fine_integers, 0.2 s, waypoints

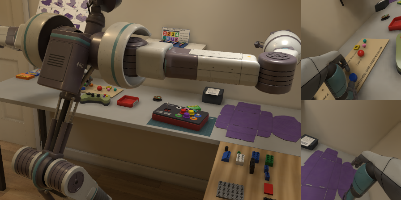R 713 -635 282, 0 1 -100, 99 -16 0, 119, tips 21 -14 152, 30 130 154, 6 130 155. L 674 539 23, 0 0 -100, -94 33 0, 23, tips 24 -28 133, 25 -88 136, 9 -55 93. Base. Camera -881 -785 729, 83 43 -36, 48 -88 5
71348,-63470,28231,-23914,-20300,-39,11900,2132,-1358,15191,2993,12959,15360,576,13027,15451,67383,53877,2331,-18165,25620,-28,2263,2437,-2840,13301,2487,-8815,13556,881,-5470,9270,0,0,0

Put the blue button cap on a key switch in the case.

71361,-63465,28225,-23913,-20300,-41,11900,2125,-1353,15192,2996,12954,15362,572,13023,15453,67262,53445,931,-18168,25626,-28,2265,2436,-2849,13299,2462,-8796,13545,882,-5444,9207,10,-16,-4
